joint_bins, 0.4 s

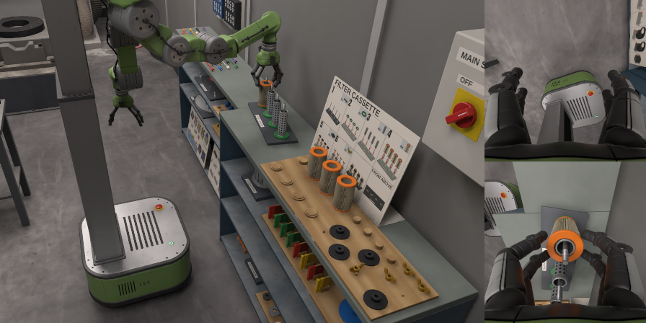R joints -22 43 22 37 134 128 157, 627 28 877, 0 0 -100, 100 0 0, 52, tips 19 -34 147, 18 33 147, -18 33 147, -18 -33 147. L joints 92 -18 6 90 28 -93 94, 73 433 575, 0 0 -100, 93 -36 0, 126, tips 18 74 147, 18 -74 147, -18 -74 147, -18 74 147. Torso joints 674. Base. Camera -90 -1474 1622, 31 76 -57, 93 -36 3

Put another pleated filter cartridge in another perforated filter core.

132 98 185 131 89 184 84 150 128 124 128 128 132 128 128 133 128 128 123 128 128 128 128 128 128 128 128 255 128 128 128 128 128 128 128 128 128 128 128 128 128 128 128 128
